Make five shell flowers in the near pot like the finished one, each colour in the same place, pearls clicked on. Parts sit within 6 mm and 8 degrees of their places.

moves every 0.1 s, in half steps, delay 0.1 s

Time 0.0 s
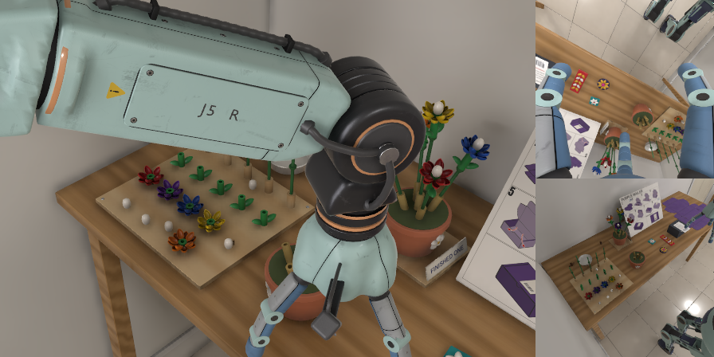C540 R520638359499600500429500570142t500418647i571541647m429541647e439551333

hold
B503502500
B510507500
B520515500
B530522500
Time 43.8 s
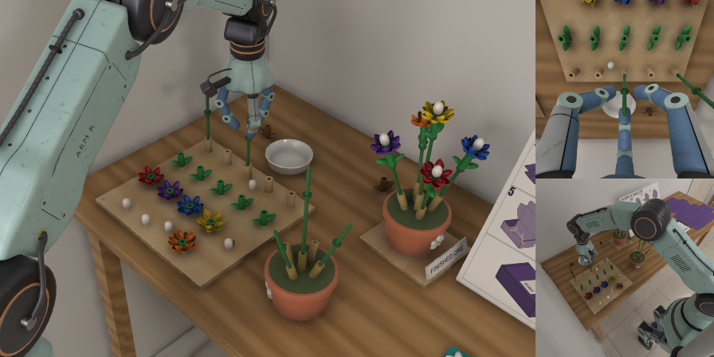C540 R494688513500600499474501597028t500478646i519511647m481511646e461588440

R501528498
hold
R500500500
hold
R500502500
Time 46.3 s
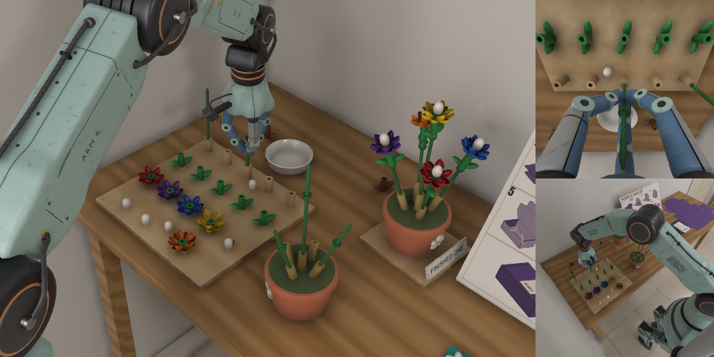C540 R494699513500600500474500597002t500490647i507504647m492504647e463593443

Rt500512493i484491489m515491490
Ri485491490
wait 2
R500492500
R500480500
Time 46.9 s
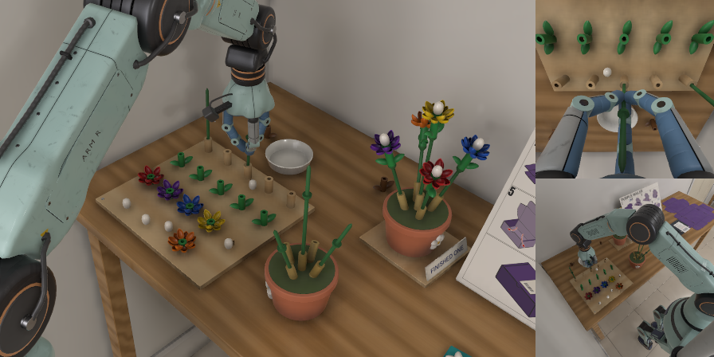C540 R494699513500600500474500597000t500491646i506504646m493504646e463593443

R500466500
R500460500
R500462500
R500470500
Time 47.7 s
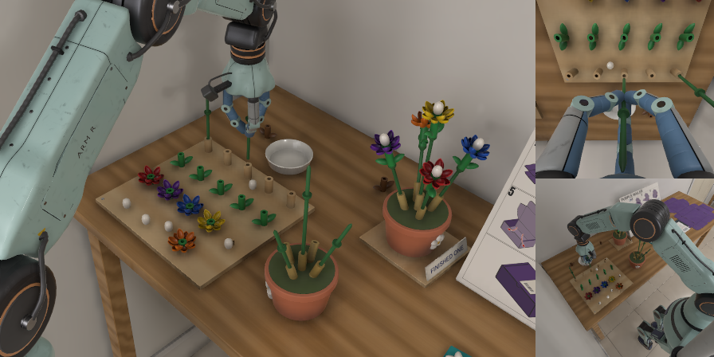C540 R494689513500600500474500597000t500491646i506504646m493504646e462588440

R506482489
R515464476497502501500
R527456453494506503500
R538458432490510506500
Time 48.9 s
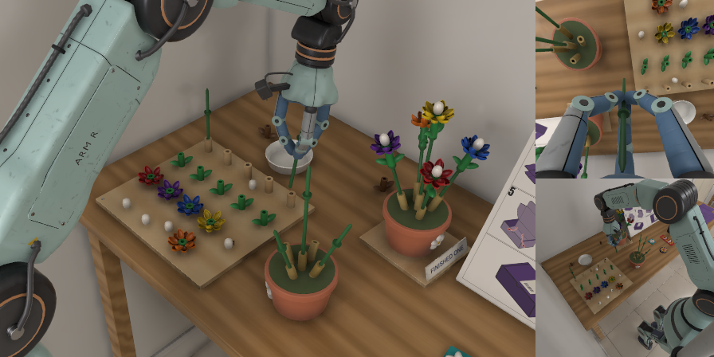C540 R516671472486597481490517598000t500491646i506504646m493504646e471577423

R546490411486510506500
R539500417487508507500
R528512433491506504500
R514520456495504502500
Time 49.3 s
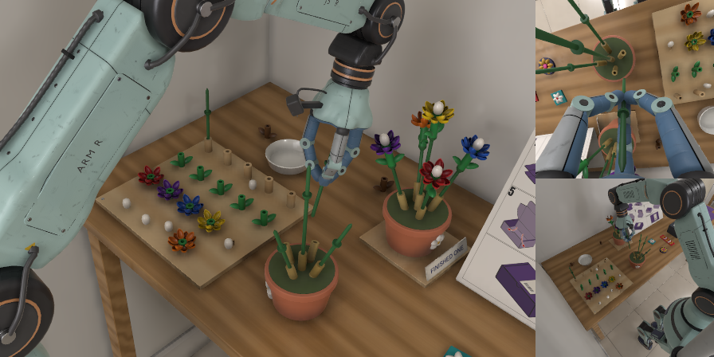C540 R525669454480594474496526597000t500491646i506503646m493504646e476576417

R504516479
R500506496
hold
hold
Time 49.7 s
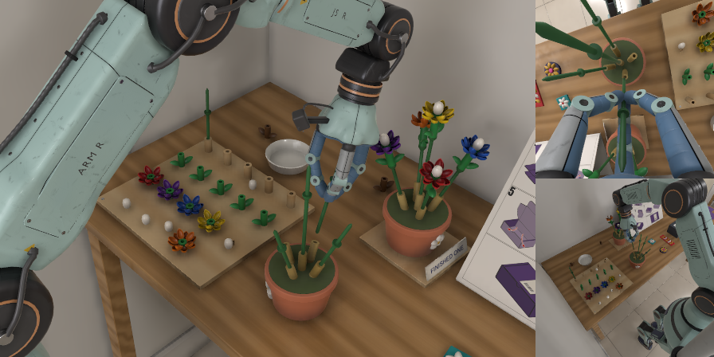C540 R526672450479594473497527596000t500491646i506503646m493504646e478576416

R498508499502500496500
R494518499504498493500
R494518499
R496514498
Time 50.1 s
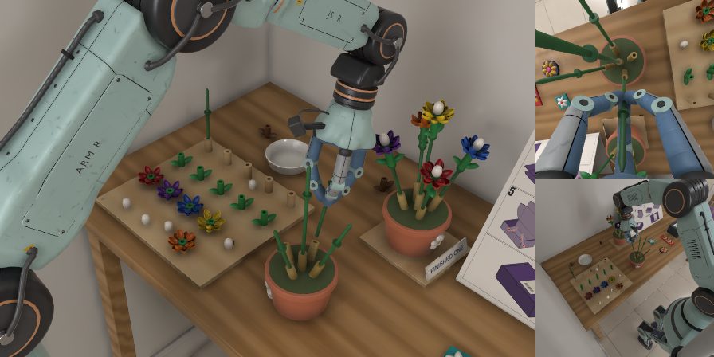C540 R525675450482595474497526597000t500491646i506503646m493504646e477575415

R497512496
R497512496
hold
hold
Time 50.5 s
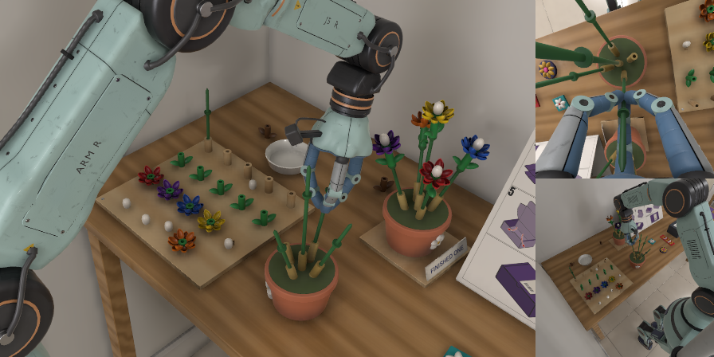C540 R525677449482595474497526597000t500491646i506503646m493504646e477575415

hold
R497512496
R495522493
R495528493
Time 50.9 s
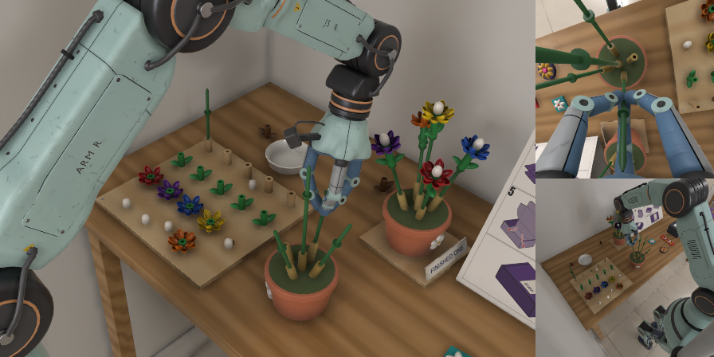C540 R524679448482595474497526597000t500491646i506503646m493504646e477576415

R495526493t500509495i490493494m510492493
R497518494t500503498i497498498m504497498
Rt500499500i501501500m499501500
Rt500497500i503502500m497502500
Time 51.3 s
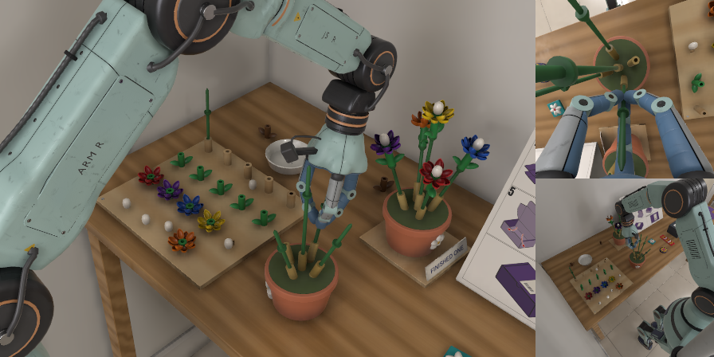C540 R524683447482595474497526597002t500490646i507504646m492504646e478576416

Rt500495500i504502500m496502500
Rt500488500i512507500m489506500
Rt500491500i510506500m491505500
hold
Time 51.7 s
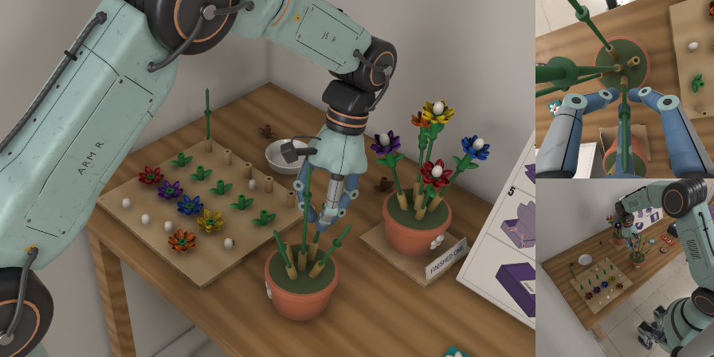C540 R524683447482595474497526597023t500479646i516509646m483509646e478576416

hold
hold
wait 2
R503480506m500501500
R507458513
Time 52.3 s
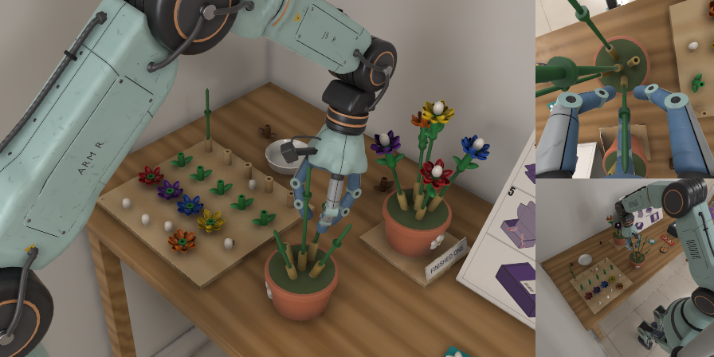C540 R524683447482595474497526597028t500478646i519511646m481510646e478576416

R510444516
R511436517
R511434517
R509436521
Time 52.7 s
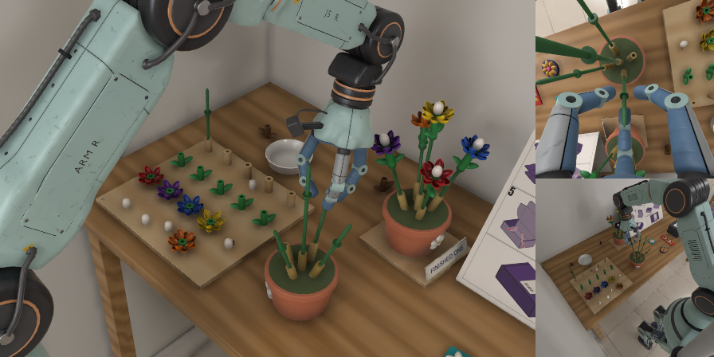C540 R526672450482595474497526597028t500478646i519511646m481511646e476575415

R494450537501500498500
R474466559504500497500
R456484576506498497500
R446498587507496495500
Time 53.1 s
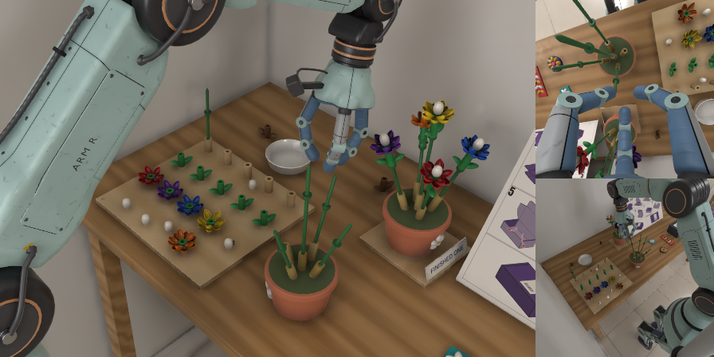C540 R524660459483595475497525597028t500478646i519511646m481511646e474574417

R439506590509496496500
R438510589509496496500
R440514588510496494500
R438516589512496495500
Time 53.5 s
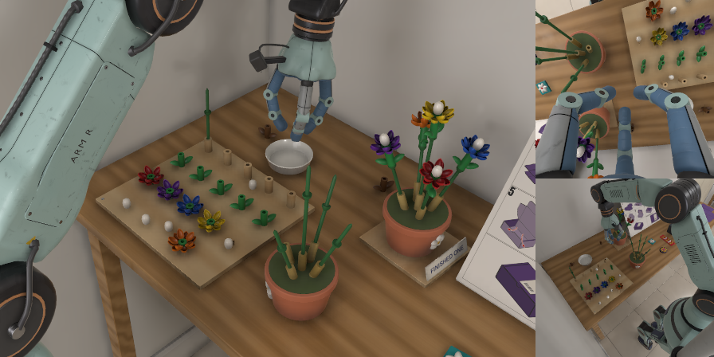C540 R510661480488597481495519598028t500478646i519511646m481511646e467576425

R436516588512496495500
R437516586512494495500
R438518587512494495500
R438522587511496497500
